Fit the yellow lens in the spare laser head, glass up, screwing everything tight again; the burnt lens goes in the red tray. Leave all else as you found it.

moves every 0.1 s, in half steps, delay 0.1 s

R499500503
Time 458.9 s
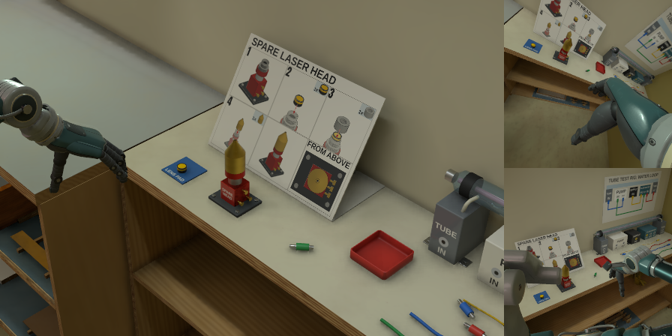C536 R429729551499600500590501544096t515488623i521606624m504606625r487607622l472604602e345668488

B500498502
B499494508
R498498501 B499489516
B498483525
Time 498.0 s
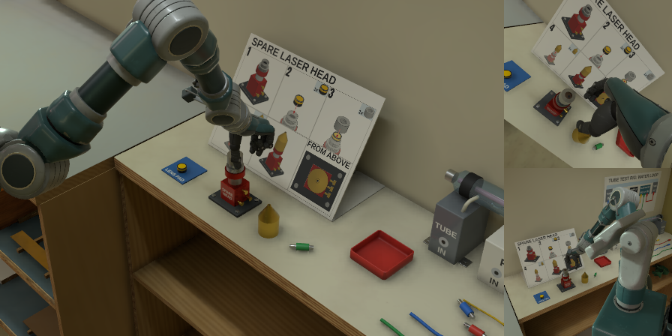C536 R501765622500600500567501575050t515514624i524579625m507580625r490540566l479539559e466650558

R468488539501568502500e499512535
R470498532499558503500e511524532
R478510520498542501500e519530525
R488510509500522500500e517524515
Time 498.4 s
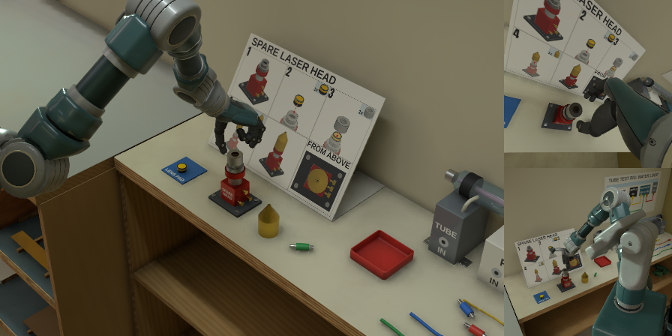C536 R496763629499600500590501543050t515514624i524579625m507580625r490540566l479539559e466652563

R496504501500508500500e509514505
R497498499
hold
hold
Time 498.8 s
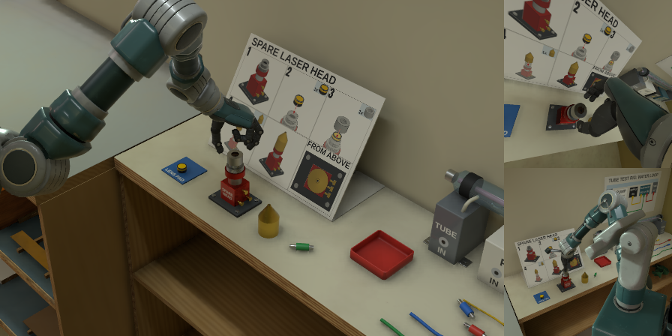C536 R495765630499600500594501534050t515514624i524579625m507580625r490540566l479539559e468655565

hold
hold
R499500498
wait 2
R497498499
hold
R497504499
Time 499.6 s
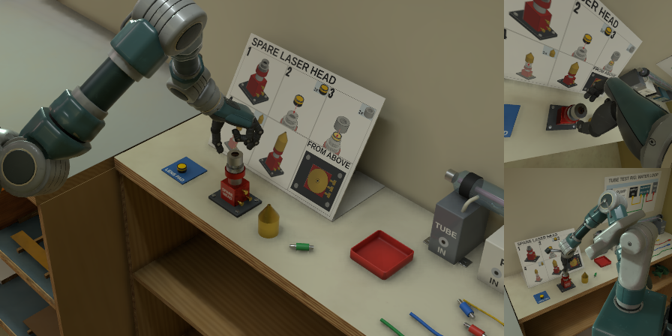C536 R495765630499600500594501534050t515514624i524579625m507580625r490540566l479539559e468655565

R497520499e525526499
R497532499e537540496
R499530498e535536495
R499518496t500504500i500496500m499496500e524526495
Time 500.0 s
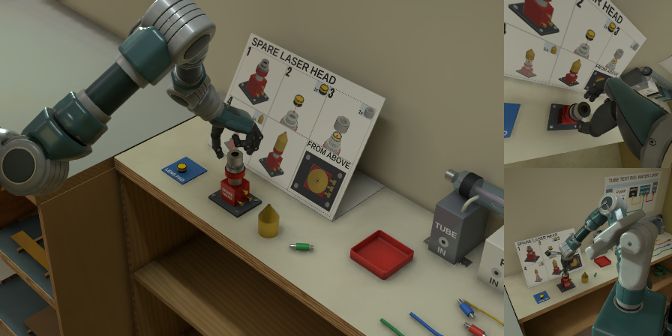C536 R495770630499600500594501534050t515514624i524579625m507580625r490540566l479539559e472659565

R497506497t500510500i500490500m499490500e518520491
R495502498500498500500t500512500i500488500m500488500e517518489
R497498499t500511500i500488500m500489500e516516487
Rt500501500i500499500m501500500e515514490
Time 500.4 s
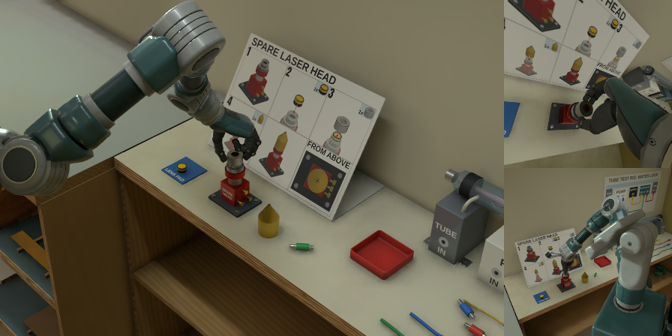C536 R495771630499600500594501535031t515524624i524570626m506570626r490540566l479539559e476663562

Rt501511497i499494498m500495498r500500499l500500499
Rt502527491i498487496m499489495r500500497l500500497
Rt504537485i497481494m499483493
R497498499t504535486r500500497
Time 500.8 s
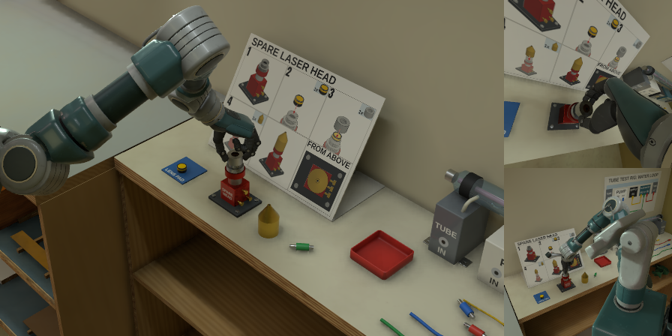C536 R495771630499600499594501535028t515526624i524570625m506569625r490540564l479539558e477664561

R497498499500484500500t504537485i497478493m500481493r500500497l501501498e518516475
R499498498500444500500i498477493l501501498e537528436
R500498500502410499500t504537484r500500497l501501498e532518425
R497498499502396499500i498479493r500500497l500500498e510496449
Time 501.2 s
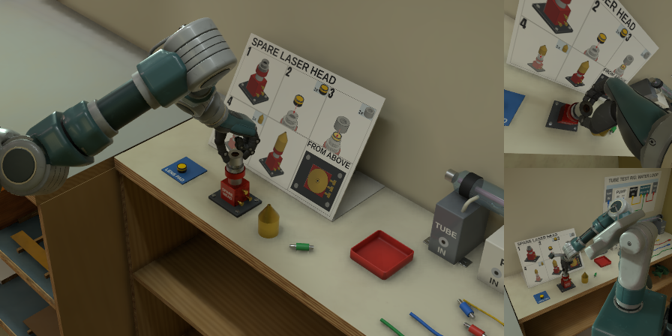C536 R495771630499600499582501558027t515526624i524569625m506568625r490540561l479540555e481667555

R496500500499398498500t504537484m499483493l500500498
R496500501501404497500t504535486i497481494m499484493r499501498l500500498
R496498501502408499500t505534487r499501498l500501498e450458574
R497496503502406499500t505533487m499485494e471490563
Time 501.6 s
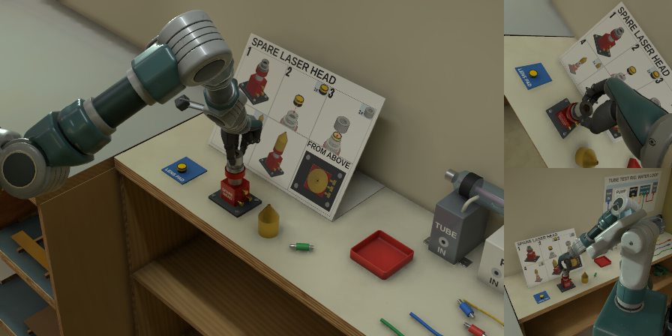C536 R495771630500600500524500597027t514525624i525568625m506567625r490541558l479540552e479662552

R496498501500400500500t505532487i497483494r500501499e508526531
R496498500500396500500t505532488i497484495m500487495r500502499l500501499e532550511
R497498499498394501500t504531489i497485495m500488495e536562514
R497498499498394501500t503532488i497484495
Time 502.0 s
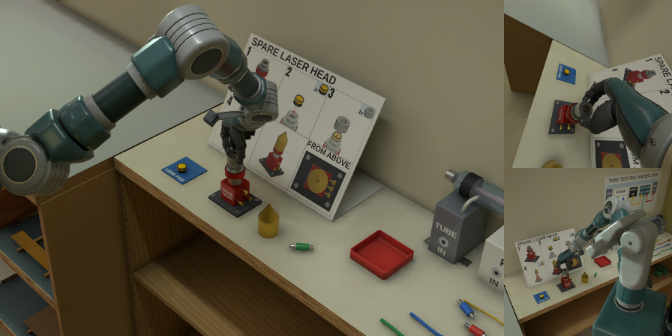C536 R495771630501600500453501588027t516525624i524568625m506567625r490542556l478541551e477664561

R497498499500396500500
R496498500502396499500e509568555
R497498499500396500500t503534487i498482494m500486494
R497498499500396500500
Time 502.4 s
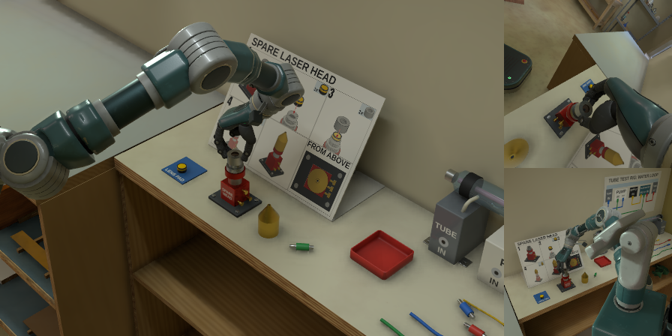C536 R495771631501600500405501531027t516525624i523569625m506567625r490543556l478542551e480676569

R497498499499400498500t502528490i499484495m500488495e482556568
R497498497500432500500t500511498i499494499m500495499
R499500496500472500500t500499500i499500500m499500500
R499500496500494500500t500498500i499501500m500501500
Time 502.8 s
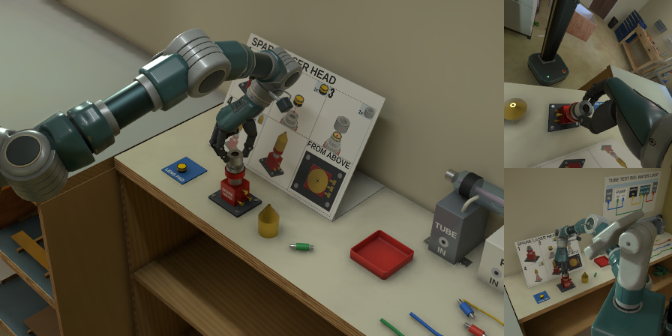C536 R495771631500600500403500474029t516525624i524570626m506568625r490543556l478542551e477685581

R497500499499504498500t500498500i500501500m500501500
R497500499499542498500t500498500i500502500m501501500
R499498498500586500500t500495500i500504500m500504500r500500501l500500501
R499498496503610501500t500494500i500508500m501508500r500498504l500498504
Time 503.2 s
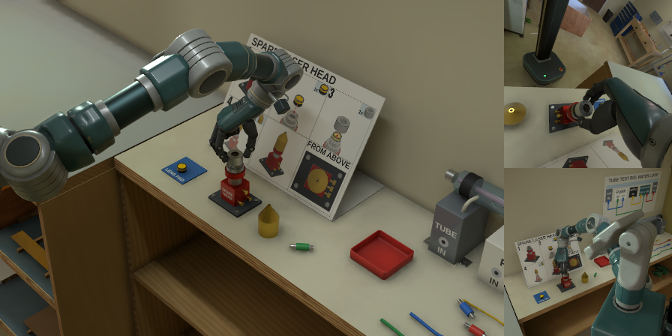C536 R495771631501600499400501492034t516522624i523572626m506570626r490543556l478542551e478685580

R497496497503616501500i500505500m501508499r500499503l500499503
R494496500501618502500t499498500i500502499m501505499r500498506l501498505
R494496500501618502500i500498500m501500500l501500503
R494498500502618499500m500498500r500500504l500500503
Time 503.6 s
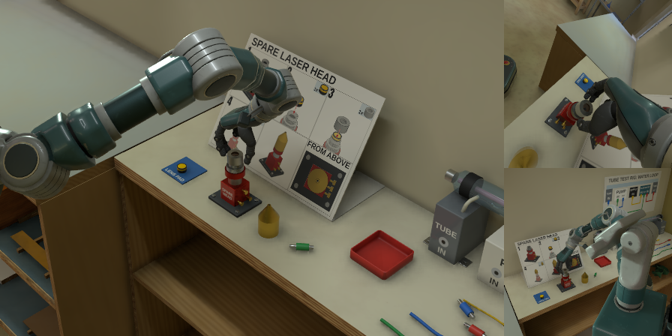C536 R495771630500600499426501568046t515517624i523578625m507579625r490541561l478540555e483675562

R495498498502618499500r500500502l500500502
R495498498503618501500r500500502
R495498498501618502500r500500502l500500501
R497498497500618500500r500500502l500500501
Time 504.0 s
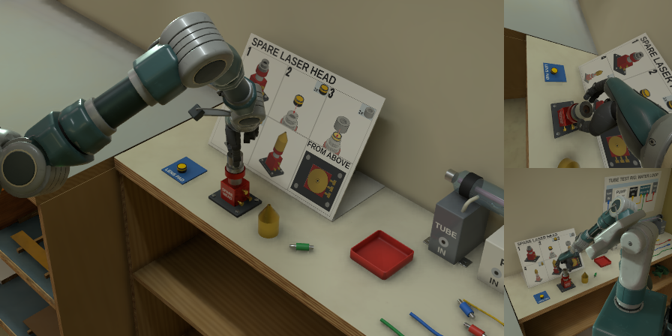C536 R495771630499600500501500600044t515517624i523576626m506577625r490541564l478540558e479663554

R497498499500618500500e468474539
R497498499502618499500e492502529
R497500497500616500500e520534518
R496502495498616501500l501499501e537560517
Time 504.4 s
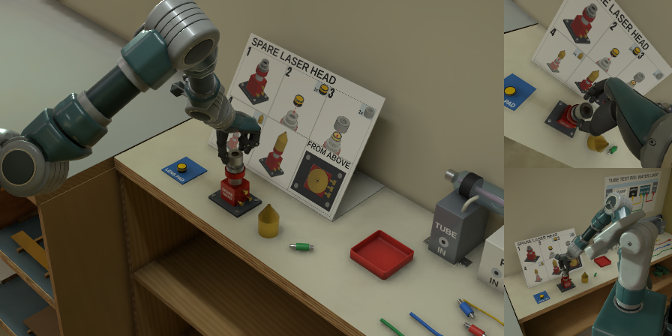C536 R495771631499600501575500566044t515517624i523576626m506577625r490541566l478540559e474658559

R496502495498612501500t500502500i500497499m500498500e538572526
R493500494498576501500t500508500i500491499m500493500e525554520
R494498496498526501500t500512500i500488500m500489500
R497496497498464501500t500511500m500489500
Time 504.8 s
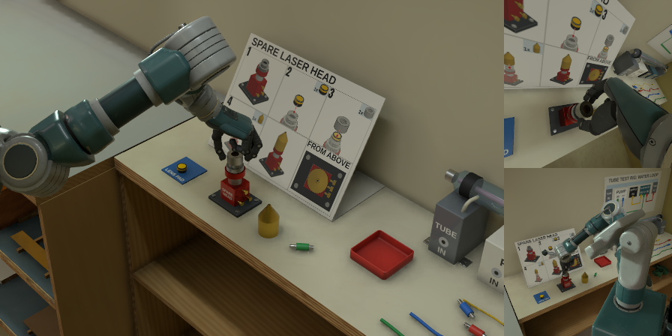C536 R495771630500600500600500508035t515521624i523571625m506572625r490541566l479539560e480670563

R499496496500416500500t501506498i500498499m500498499r500500499l500500499
R499498496500390500500t502520494i499492497m499494497r500500497l500500498e534518402
R497500497499386498500t503533487i498485495m499488494l501500497
R497498499501410497500t502536485i498482494m499485493r500500497e512504444
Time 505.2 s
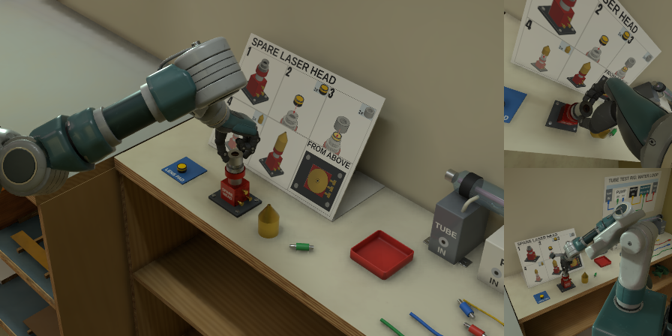C536 R495771630499600499571502570028t517526624i524569625m506569625r490541564l479539558e486673546

R497496499502438499500t502537485i497478493m500482493r500500497l501501497
R498498501500454500500r500500497
R497498499500458500500m500482493r500500497l500500498
R495500498500460500500t503537484r500500497l500500498e461448548
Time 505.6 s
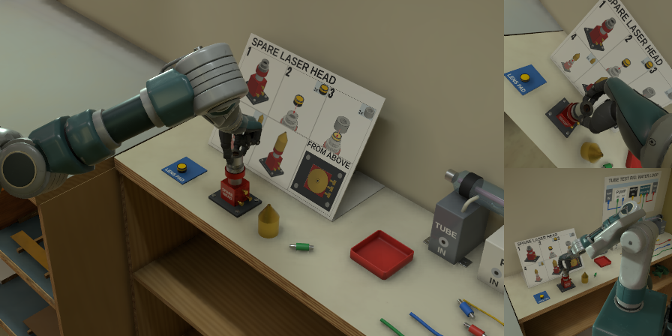C536 R495771630499600499543502590027t516526624i524568625m506568625r490540561l479540555e486671543

R497500499502460499500e424420606
R498498501501460497500r500501497l500501498e404424637
R498496501501460497500
R498498501500458500500e465496564
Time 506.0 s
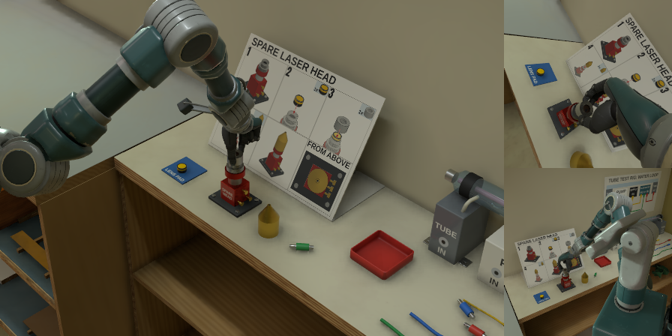C536 R495771630501600499515501599027t516526624i524568625m506568625r490541558l479540553e473657560

R498498501501458502500t503536485i498481494m500484494r499501499l500501499
R497498499500458500500t502534486i498482494m500485494e505516517
R496498501500438500500t502533487l500501499e525530503
R496498501500410500500t502532487i497483494m499485494r500501499e546552490
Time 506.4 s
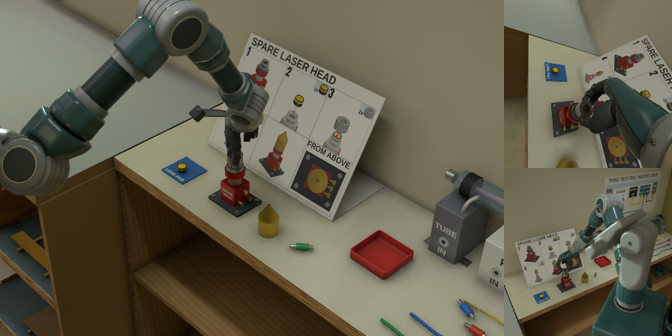C536 R495771630500600500484500599027t515526624i524568625m507568625r490542557l478541552e468657569

R496498501500390500500t503532488i497484495e558572488
R498498501499384498500m499486495r500501499e558586494
R500498500499386498500e545590514
R500498500499386498500
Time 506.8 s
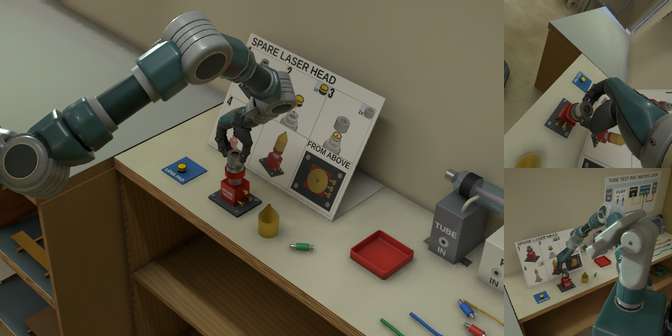C536 R495771630500600500419501558027t515525624i524568625m506568625r490543556l478541551e478670567

R500498500499386498500
R498498501500386500500e485568571
R498498501500418500500
R498498501500464500500
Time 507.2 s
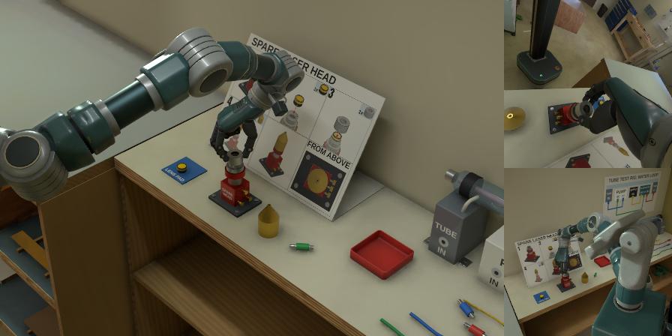C536 R495771630500600500402500482027t515525624i524568625m506568625r490543556l478542551e478683578

hold
hold
Rt501522493i499488496m500490496
R497498499499498498500t500505499i500497499m500497499
Rt500499500i500501500m500501500
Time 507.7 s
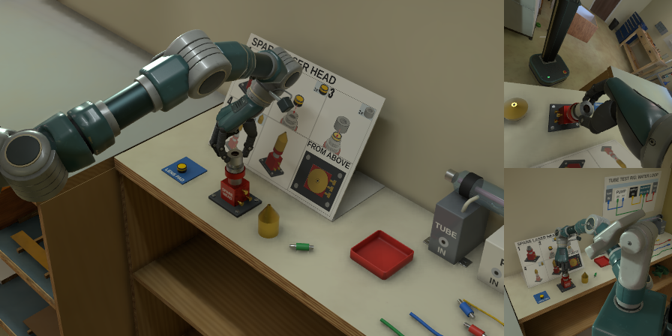C536 R495771630500600500403500474027t515526624i524568625m506568625r490543556l478542551e478686581

R497498499500506500500t500498500i499501500m500501500
R499498498502546499500t500498500i499502500m500502500
R499498498502588499500t500498500i500502500m500502500
R499498496502610499500t500493500i500506500m500507500r500499502l500499501
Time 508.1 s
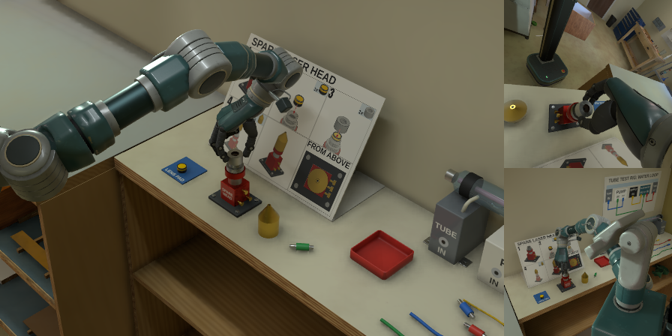C536 R495771631501600500401501486032t515523624i524571625m506570625r490543556l478542551e479684579

R497498497501616502500i500507500m500507500r500497503l501497503
R495498498501618502500m500504500r500498506l501498505
R495496498501616502500t500499500i500501500r500499504
R495496498502616499500i500498500l500500503
